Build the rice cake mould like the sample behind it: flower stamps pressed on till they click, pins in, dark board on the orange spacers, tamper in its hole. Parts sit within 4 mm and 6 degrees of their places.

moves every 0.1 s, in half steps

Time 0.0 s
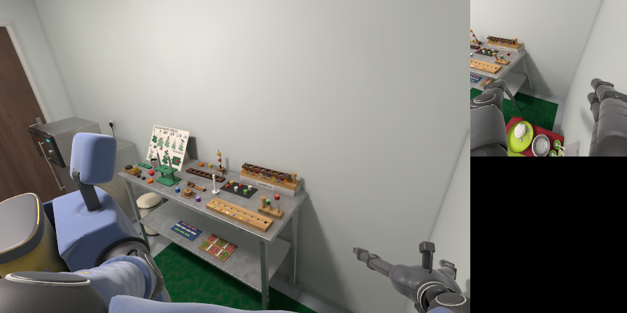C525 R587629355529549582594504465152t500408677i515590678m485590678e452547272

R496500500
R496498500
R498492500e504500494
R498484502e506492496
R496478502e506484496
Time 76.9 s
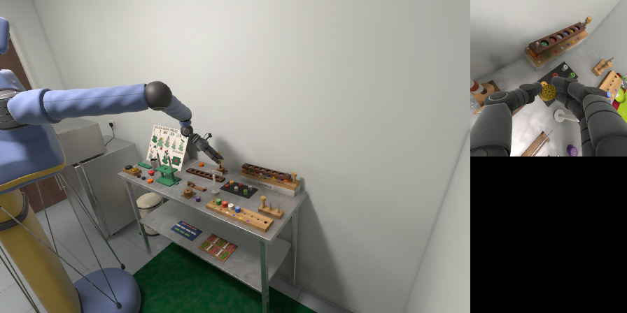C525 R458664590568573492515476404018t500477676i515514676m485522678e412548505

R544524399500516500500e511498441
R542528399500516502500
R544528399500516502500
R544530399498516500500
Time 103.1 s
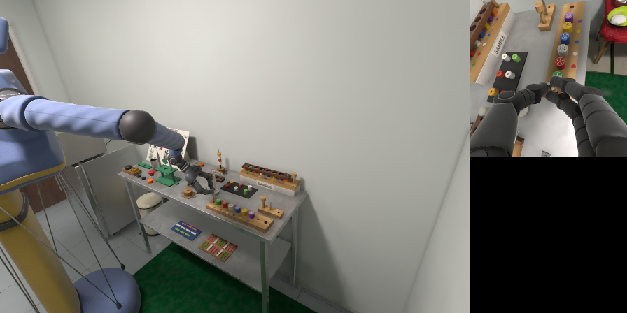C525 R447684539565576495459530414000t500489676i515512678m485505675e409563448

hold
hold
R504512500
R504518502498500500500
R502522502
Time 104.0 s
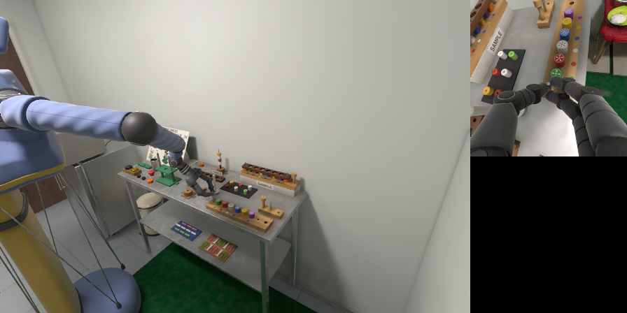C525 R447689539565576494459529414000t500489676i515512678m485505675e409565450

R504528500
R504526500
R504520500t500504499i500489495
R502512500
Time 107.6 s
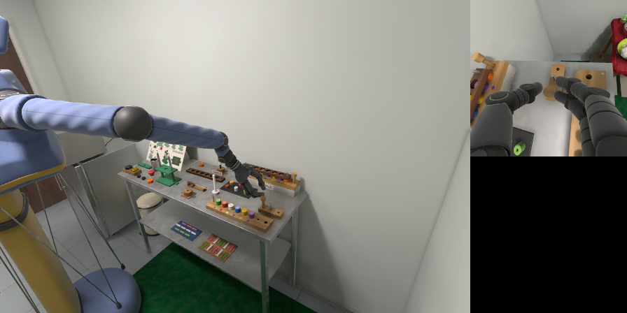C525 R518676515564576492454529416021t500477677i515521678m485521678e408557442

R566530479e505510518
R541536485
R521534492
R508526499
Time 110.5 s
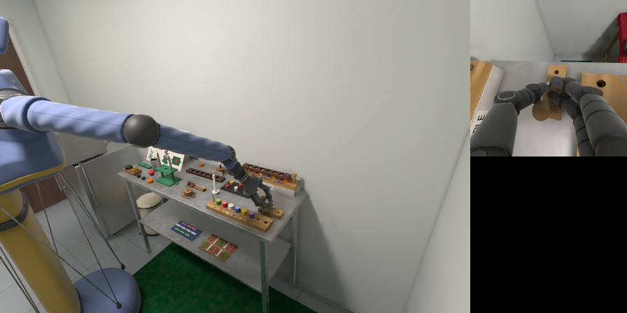C525 R524693513564577492454529416000t500488676i515512678m485508677e409567451

Rt500509496i500492497m500496498
hold
Rt500507497i500491497m500498499
hold
hold
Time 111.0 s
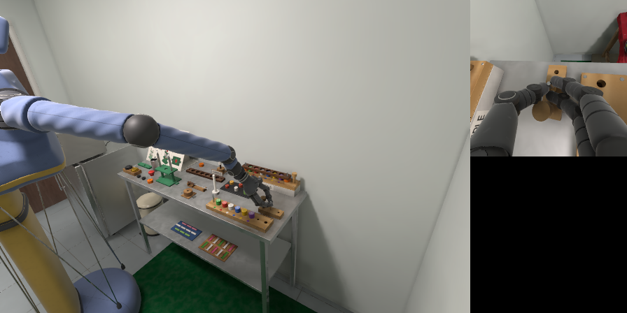C525 R525693513564577492454529416000t500490676i515512679m485505676e409567451

R504484500
R502464498500498500500
R491454487500490500500
R478460474500480500500
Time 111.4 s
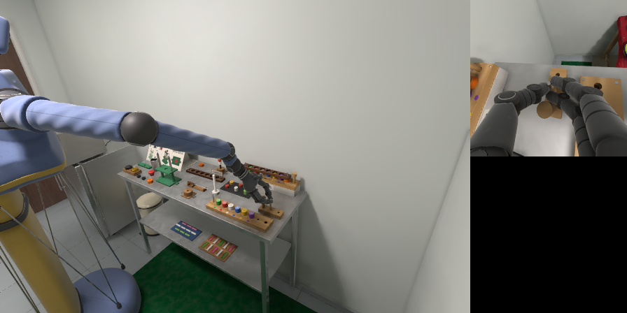C525 R524687512564576494457529415000t500490676i515513679m485505676e408563446

R469474461500472500500
R465488459500468500500
R463498457500466502500
R465500459502464502500e459474405
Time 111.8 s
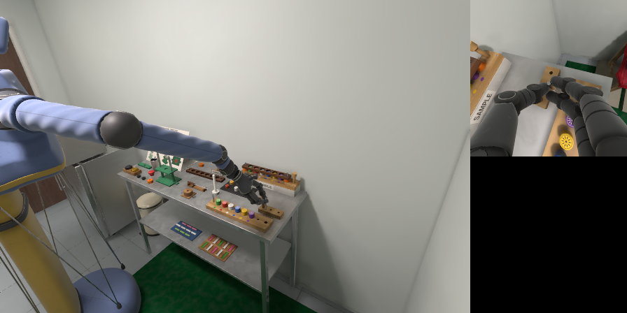C525 R516682504564576507476529407000t500490676i515513679m485505676e402557427

R465500459502464500500e457478408
R467502459502466500500t500506498i500490496e456482414
R473508466502470500500
R480514474502476500500
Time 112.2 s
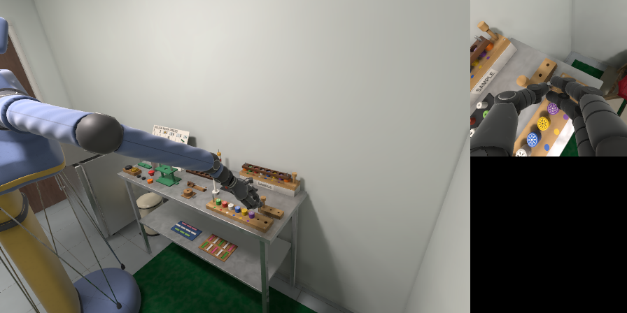C525 R509681497561576522498529404000t500490676i515513679m485505676e395555412

R489518483500484500500
R495520488500490502500
R498518496
R500516496
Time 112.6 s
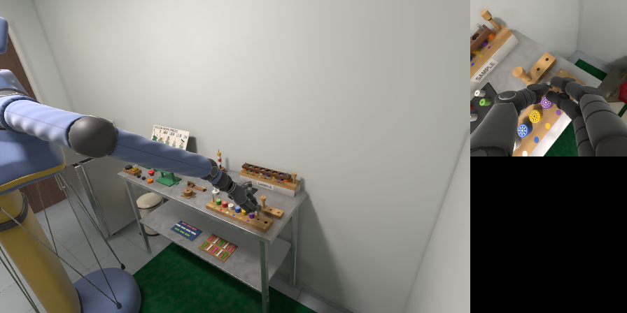C525 R506684494558577527506529404000t500490676i515513679m485505676e393555409

R502512498
R502510498
hold
hold
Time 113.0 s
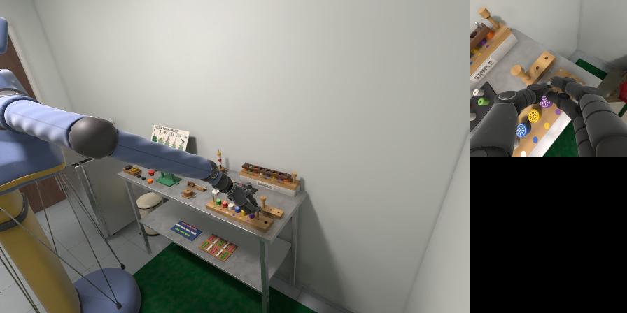C525 R506685494558577527506529405000t500490676i515513679m485505676e393556409

R504506500
hold
hold
hold
R502512500
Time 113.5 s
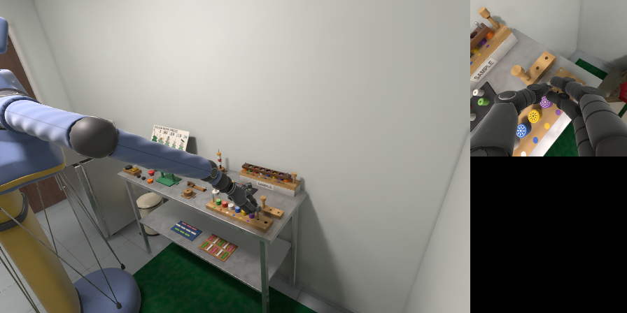C525 R506685494558577527506529405000t500490676i515513679m485505676e393556410

R502520500498500498500
R504522500
R504520500t500505498i500489495
R502518500
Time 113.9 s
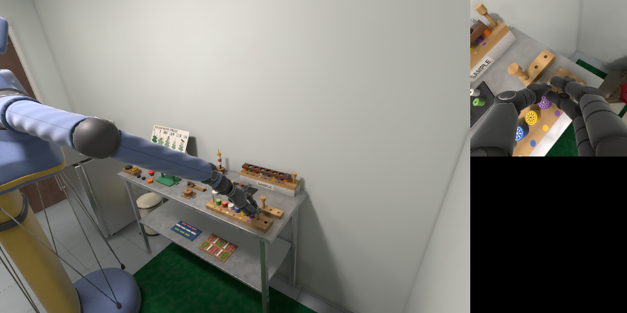C525 R506688494559576526506528404000t500489676i515512678m485505676e394557411

R502518500498500500500
R502524498
R502528498
R502526498
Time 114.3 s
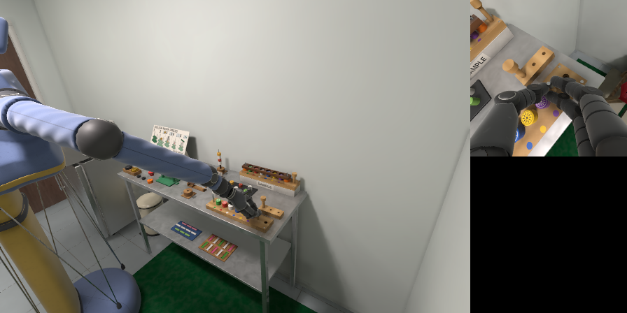C525 R506692494559576526506527404000t500489676i515512678m485505676e395558413

R504520500
R504514500
hold
hold
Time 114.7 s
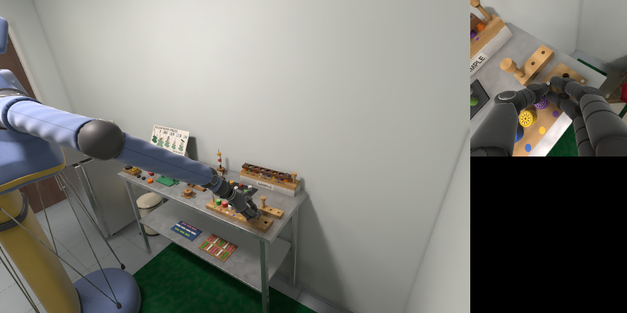C525 R506693494559576526506528404000t500489676i515512678m485505676e395559413

Rt500503499i500495498
Rt500501500i500499500
Rt500498500i500501500m500502500
Rt500497500i500503500m500503500
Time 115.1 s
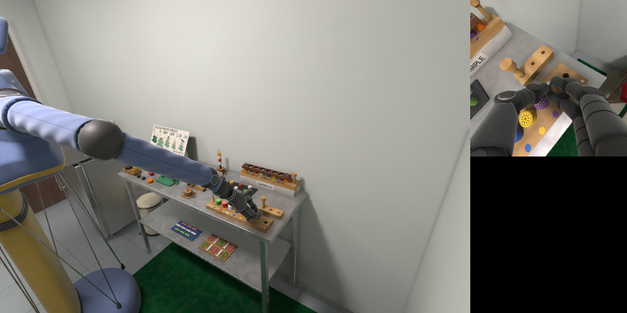C525 R506694494559576526506527404000t500487677i515513679m485506676e395559414

Rt500496499i500504499m500505500
Rt500492500i500508500m500510501
Rt500492500i500507500m500511502
Ri500504500m500509502
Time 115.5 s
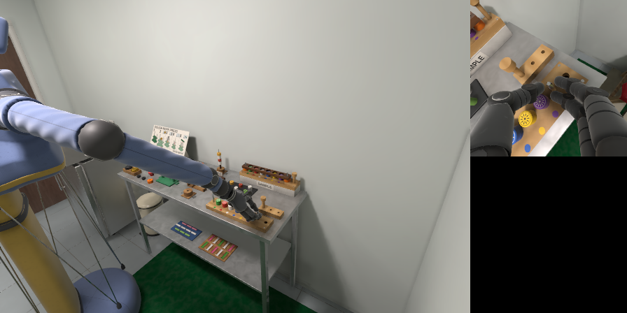C525 R506694494559576526506527404016t500479676i515520678m485516677e395559414

Rm500506501
Rm500503501
R502494500
R502472500
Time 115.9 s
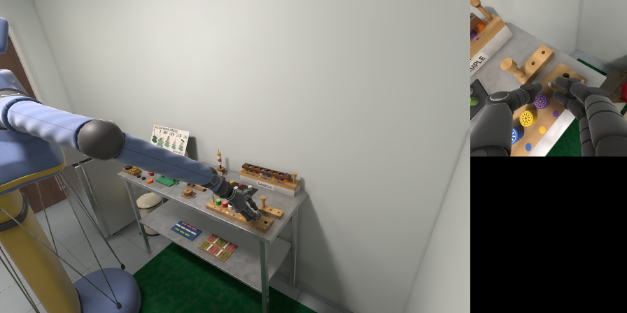C525 R506692494559576526506527404020t500478676i515521678m485520678e395559413

R502444500
R500422502e477460458
R481424515500498500500t500491500i500508500m500509500
R453450536498492498500t500486500i500514500m500514500
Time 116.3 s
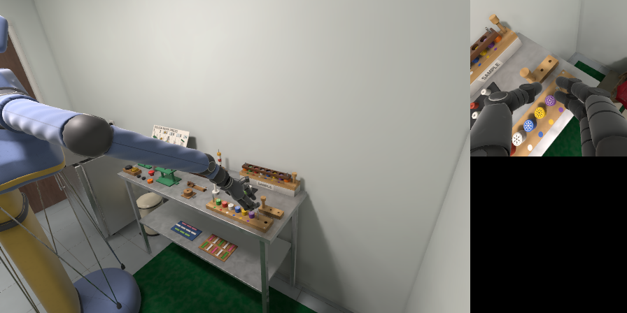C525 R503676496559576526507527404028t500474677i515524678m485524678e392553406

R430482551496486498500m500513500
R421498560494484498500
R417506560494484498500
R413508563494484496500
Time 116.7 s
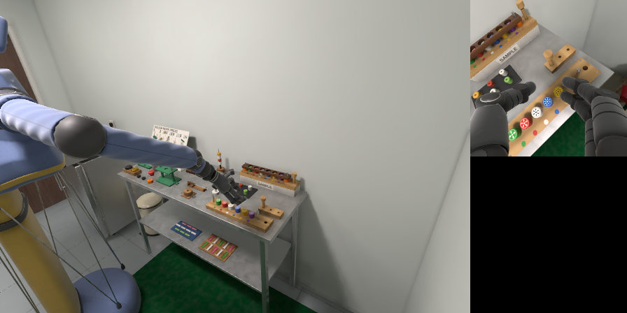C525 R485674509559575529519523404047t500464676i515534678m485534678e389552403

R413506561494484496500e491496485
R413504563494484496500e497492492
R413504563496482498500e496496496
R413506561496482498500e498496498
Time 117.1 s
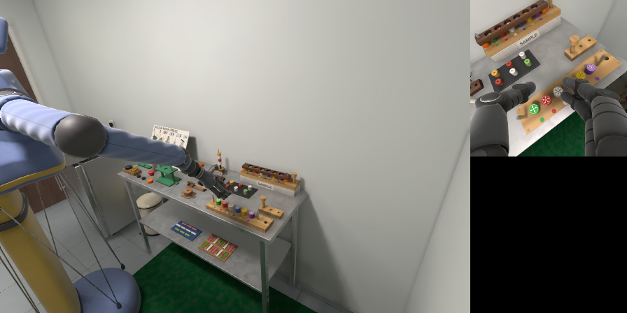C525 R469674520558575533529518406048t500464676i515534678m485534678e389552403

R413506561494484498500e504498504
R415506562494484496500e507498511
R415506564494484496500
R413506561494484496500
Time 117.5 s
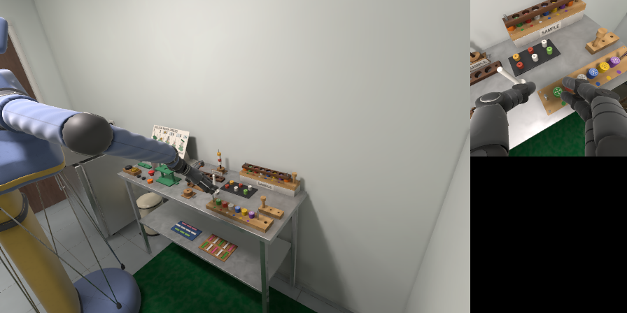C525 R447674535557574536542512410048t500464676i515535678m485534678e392552407

R411504561494484498500
R413504561494484498500e518502527
R415504562494484498500e521502534
R413506561494484496500e525502540
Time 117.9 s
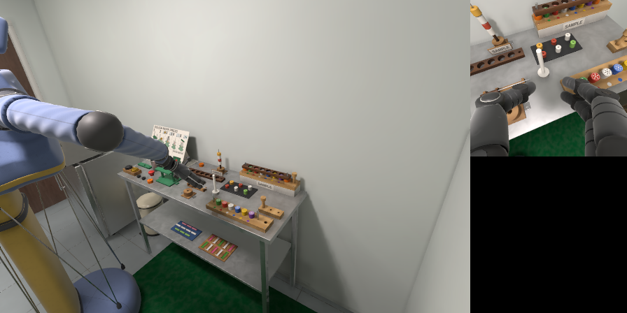C525 R428674548554574539552507415048t500464676i515535678m485534678e396554415

R413506561496484496500e524502548
R413506561496484498500
R415504562494484498500
R415504562494484496500
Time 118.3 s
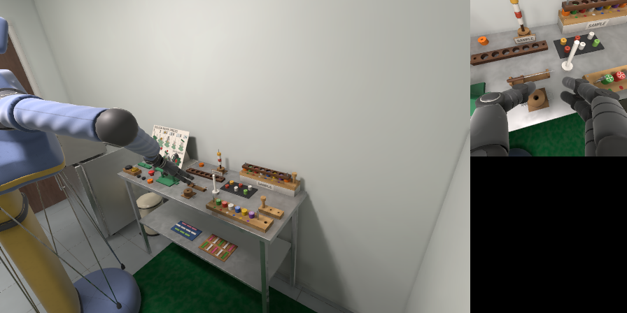C525 R409674561552574543562502421048t500464676i515535678m485534678e402555427

R415502562494484496500e530506579
R413504561494484498500e531504591
R413504561494484498500e530504599
R413506561494484496500e530510607
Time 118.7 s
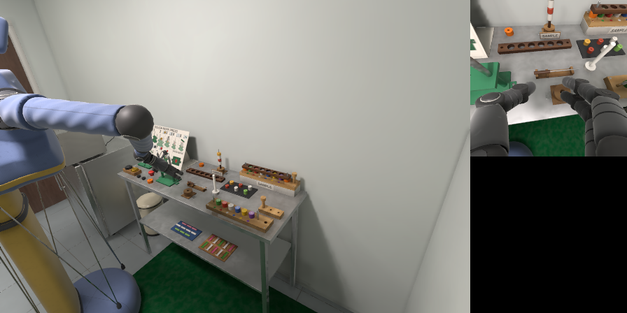C525 R392674572550574545569497428048t500464676i515535678m485534678e409558445

R415504562494484496500e525508620
R415506560492484495500
R415504560492484497500
R413506559492484497500
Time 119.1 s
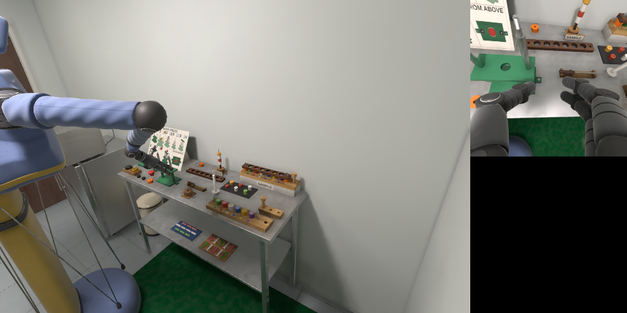C525 R371674587546575548578491438048t500464676i515535678m485534678e413560471

R417506558494484496500e500524658
R419506556494486496500e491530668
R424506554494486498500
R426506554492486495500
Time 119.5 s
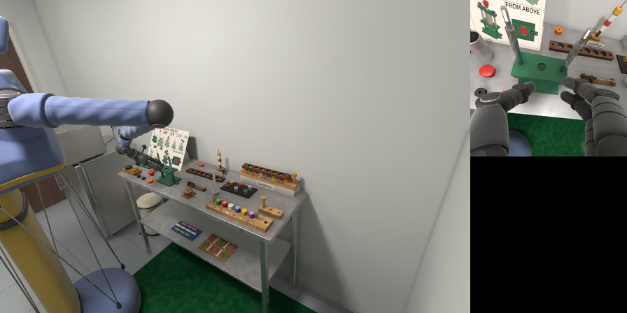C525 R353674599543575550584487448048t500464676i515535678m485534678e412566500

R428510553492486495500
R432514553492482493500
R438526549490480493500
R442550544
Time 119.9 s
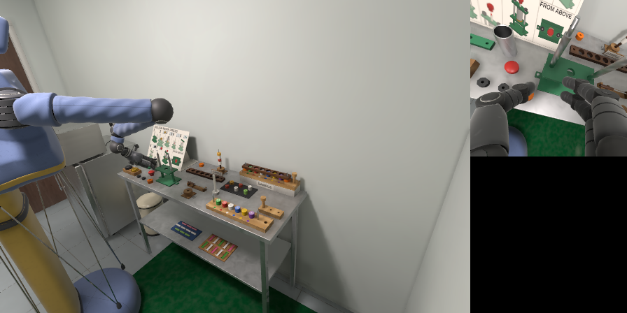C525 R337677610540576552590480460048t500464676i515535678m485534678e404570528

R449570538498496500500e448548604
R468578526
R487570513
R498552502e490540499
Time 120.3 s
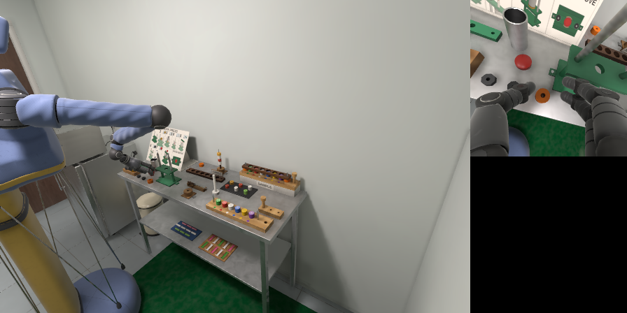C525 R330691615540576551590480460048t500464676i515535678m485534678e398580540

R504536498e495534488
R506524498e496522494
R504518500e498514502
R504514500
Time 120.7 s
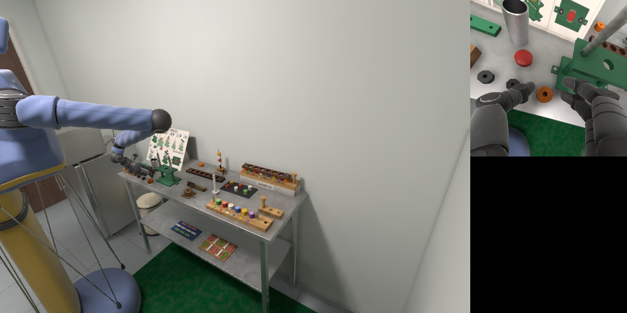C525 R330695615540576552590480460048t500464676i515535678m485534678e398584537

hold
hold
hold
hold
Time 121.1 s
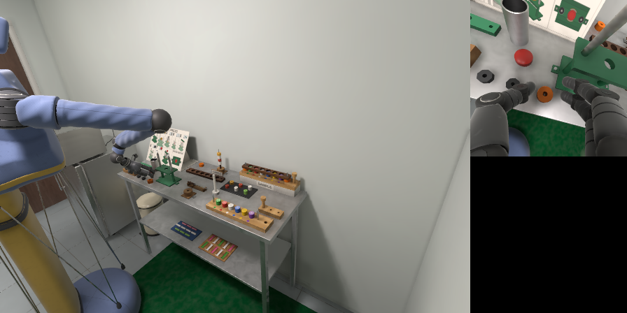C525 R330695615540576552590480460048t500464676i515535678m485534678e398584536

hold
R508508499
hold
hold
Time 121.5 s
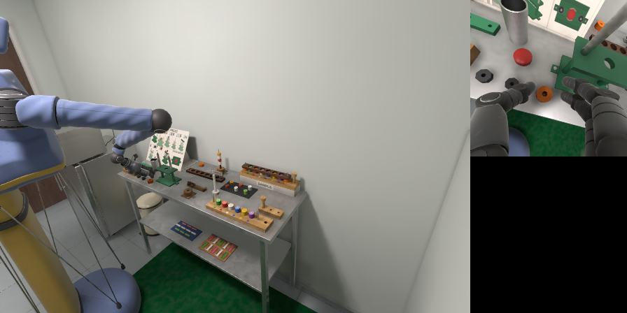C525 R330695615540576552590480460048t500464676i515535678m485534678e398584536

R506508500
R508522501
R508538501500498502500t500504500i500496500m500496500
R508544501t500512500i500488500m500488500
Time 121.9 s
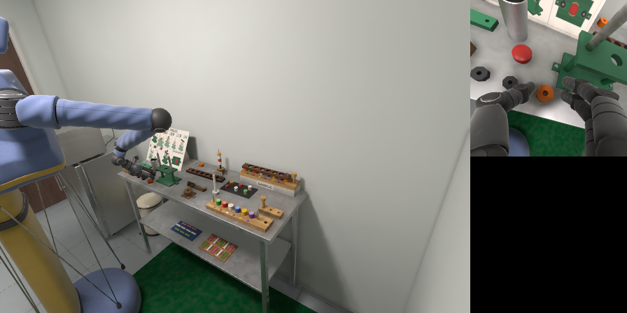C525 R331700615539576551590480461044t500466676i515533678m485533678e398583536

R506538500t500502500i500498500m500498500
R504528498t500502500i500498500m500498500
R504518498t500501500i500499500m500499500
R504512498t500506499i500495499m500495499
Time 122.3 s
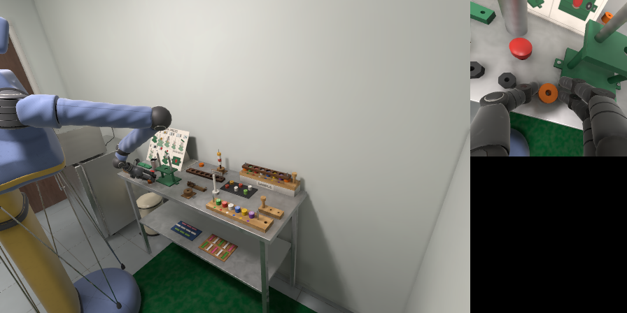C525 R331704615539576552590480461034t500471676i515528678m485528678e398581539

Rt500508498i500493498m500493498
Rt500499500i500499500m500499500
Rt500502499i500499500m500497499
Rt500505499i500499500m500495499
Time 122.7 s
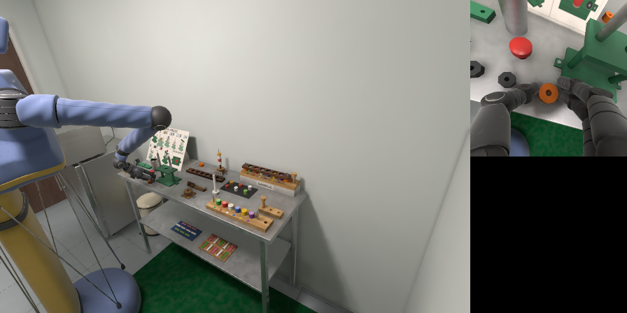C525 R331704615539576552590480461031t500472676i515525677m485527678e398581539

Rt500503499i500499500m500496499
R504504500
R502504500
R502506500t500503500
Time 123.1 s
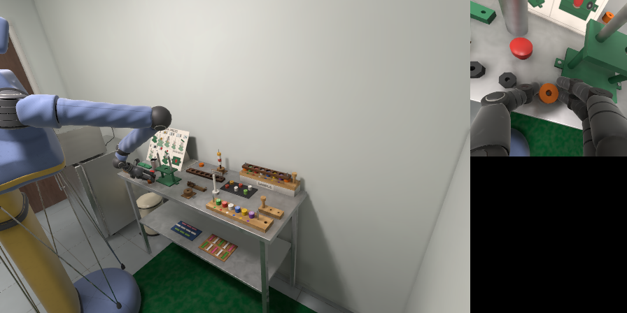C525 R330704615539576552590481461030t500473676i515524677m485527678e398581539

hold
hold
hold
R506482498
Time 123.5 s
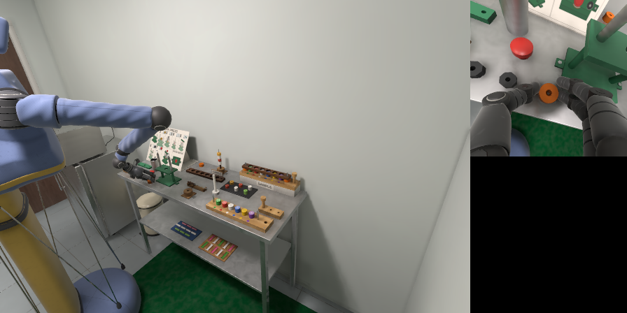C525 R330704615539576552590481461030t500473677i515524677m485527678e398581539

R506454498
R508428497
R513414493500502500500t500505499i500499500m500494499
R529420486500506498500i500498500e495460540
